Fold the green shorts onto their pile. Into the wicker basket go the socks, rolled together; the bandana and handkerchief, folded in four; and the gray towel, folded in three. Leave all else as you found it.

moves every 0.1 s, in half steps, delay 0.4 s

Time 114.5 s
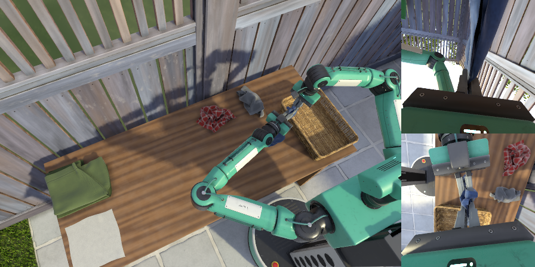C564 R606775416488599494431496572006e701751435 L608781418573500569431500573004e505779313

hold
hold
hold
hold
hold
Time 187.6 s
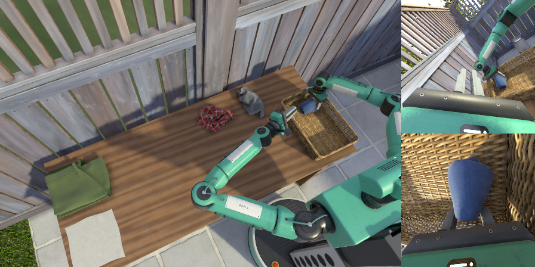C564 R675873479511596476457526586044e741797435 L609780419573500569537584461011e505780313

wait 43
R499498497500500500514
hold
hold
hold
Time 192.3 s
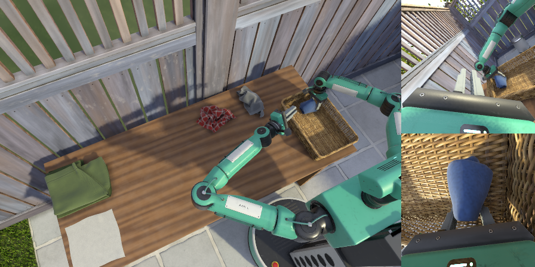C564 R675873479511596476457526586044e741797435 L609780419573500569537584461011e505780313

hold
hold
R501498498501500498514
hold
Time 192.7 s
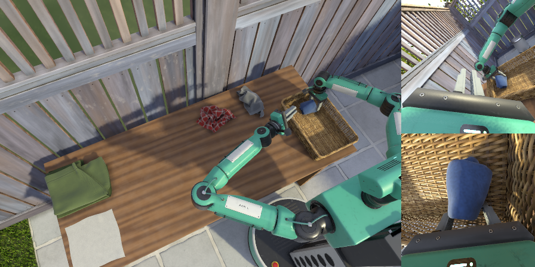C564 R675873479511596476457526586058e741798435 L609780419573500569537584461011e505780313

hold
hold
R501496498499500502512
hold
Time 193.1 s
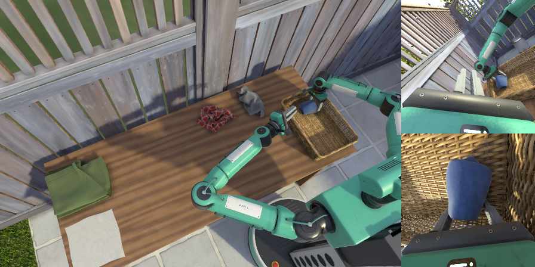C564 R675873479512596476457527586073e741798435 L609780419573500569537584461011e505780313

R502498496
hold
hold
hold
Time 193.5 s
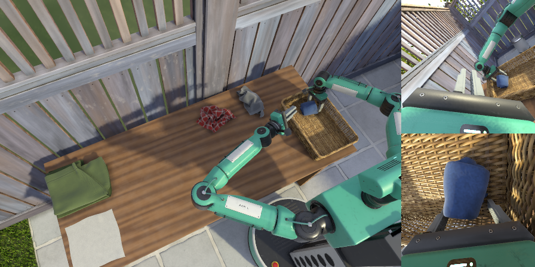C564 R675873479511596476457527586085e741797435 L609780419573500569537584461011e505780313

hold
hold
hold
hold
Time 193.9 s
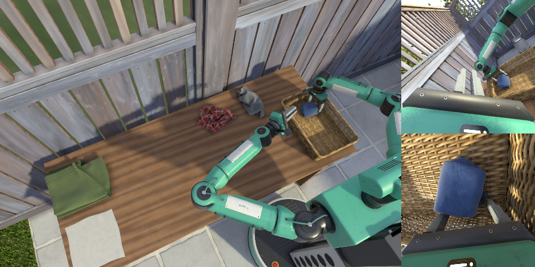C564 R675873479511596476457527586085e741798435 L609780419573500569537584461011e505780313

hold
R504498502
R507496504
R512496504503500499500
R515494505
R515486505502500501500
R511478505504500502500
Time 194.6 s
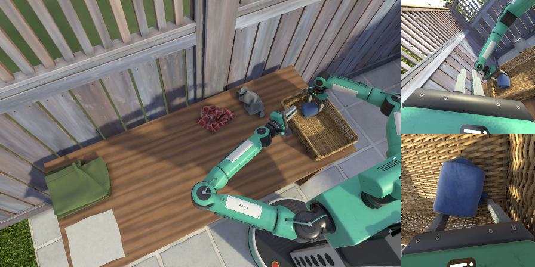C564 R676873479511596476457527586085e741798435 L609780419573500569537584461011e505780313

R505466503505500503500
R502458501509500504500e513478500
R500452500511500505500
R500450500509500504500
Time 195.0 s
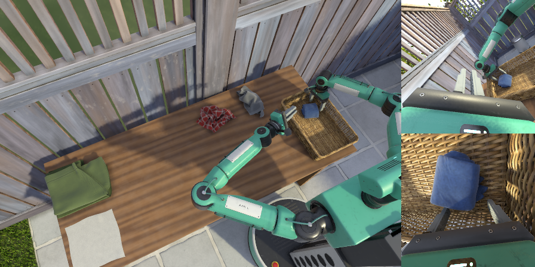C564 R678872481511597477457526586085e743797435 L609780419573500569537584461011e505780313

R499448502509500504500
R499450502509500504500
R499450497511502505500
R497450492511502505496
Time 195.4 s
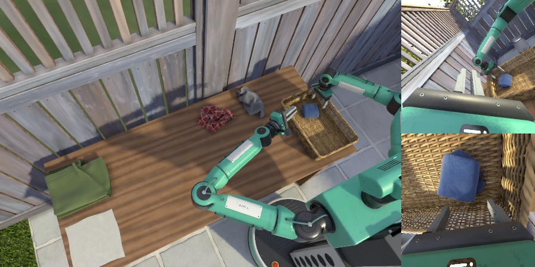C564 R679863481508598484456518588085e748791434 L609780419573500569537584461011e505780313

R497448479511506505500
R495446466511508505493e525478490
R495442455511512505500e531474486
R494444448513514506496
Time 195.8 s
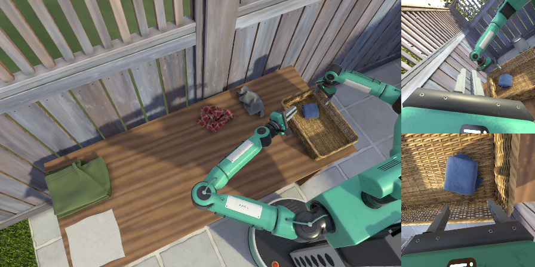C564 R678853482505599491456510589085e753788432 L609780419573500569537584461011e505780313

R493444447513514506500
R494444450511514505500
R496456458509510504500
R497470470505508503500
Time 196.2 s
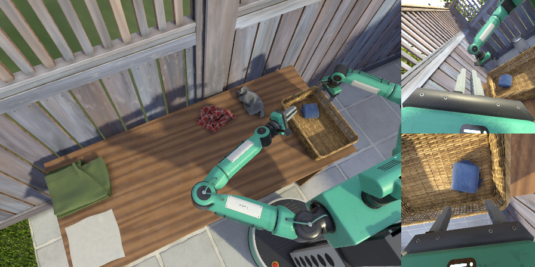C564 R678843476501600498461502592076e759784430 L609780419573500569537584461011e505780313

R499482484
R499494493500502500497
hold
hold
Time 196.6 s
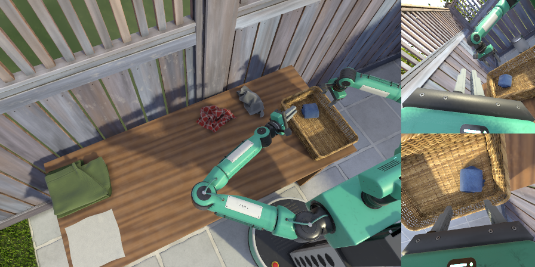C564 R676831465497600508470492595072e765781426 L609780418573500569537584461011e505780313

R501498498
hold
hold
B501503500
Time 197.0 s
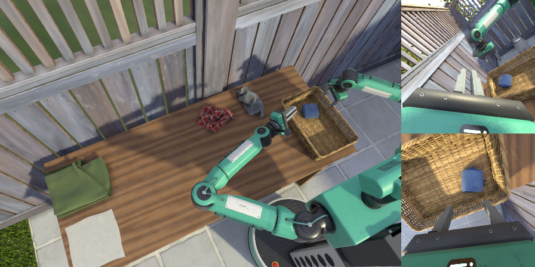C564 R676830464497600508472491596069e766780426 L609780419573500569537584461011e505780313

B505511500
B510524500
B515536501
B519546501
B522554501
B523558501
